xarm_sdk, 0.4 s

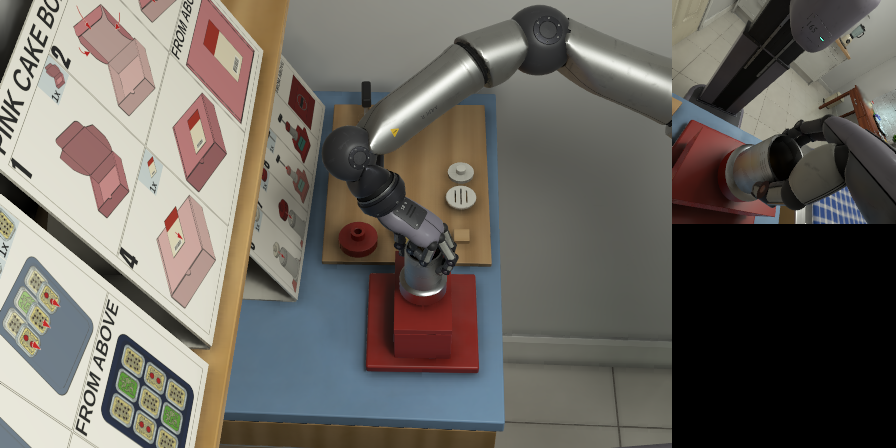R 488 -89 162, 0 -1 -100, -87 50 0, 44, tips 14 12 105, 20 69 105, 5 68 105, -9 36 47. Base. Camera 615 860 1352, -1 -65 -76, -100 7 -4
arm.set_servo_cartesian([487.7, -88.8, 162.3, -179.8, -0.5, -119.9])
arm.set_gripper_position(467)
arm.move_thumb(14.3, 11.5, 104.6)
arm.move_index(20.2, 69.0, 105.3)
arm.move_middle(4.7, 67.9, 105.2)
arm.move_ring(-8.7, 35.8, 46.7)
base.move(0.0, 0.0, 0.0)

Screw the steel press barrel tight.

arm.set_servo_cartesian([487.3, -90.2, 163.5, -180.3, 0.1, -149.0])
arm.set_gripper_position(309)
arm.move_thumb(16.3, 32.5, 100.6)
arm.move_index(18.7, 56.7, 104.4)
arm.move_middle(4.9, 57.1, 102.9)
arm.move_ring(-8.7, 35.5, 47.4)
base.move(-0.2, -0.1, 0.0)
